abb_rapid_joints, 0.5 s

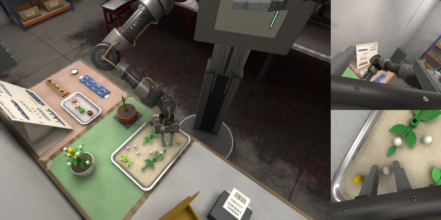R joints 52 40 -115 107 -9 -52 -80, 415 -204 22, 44 16 -88, 34 -94 0, 28. L joints 95 23 -51 144 -47 -25 -33, 326 -76 693, 14 -99 -7, -95 -16 27, 110. Torso joints 907. Camera 827 -96 865, -57 -16 -80, -28 96 0
T_ROB_R: MoveAbsJ [52.4,40.3,-114.6,106.9,-9.4,-51.7,-80.3], vmax, fine, tool0;
T_ROB_R: g_MoveTo 28.0;
T_ROB_L: MoveAbsJ [95.1,22.6,-51.3,143.8,-47.1,-24.5,-33.0], vmax, fine, tool0;
T_ROB_L: g_MoveTo 110.0;
Set_torso [906.5];

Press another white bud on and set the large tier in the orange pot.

T_ROB_R: MoveAbsJ [52.7,40.5,-114.4,107.5,-10.1,-51.9,-79.9], vmax, fine, tool0;
T_ROB_R: g_MoveTo 0.0;
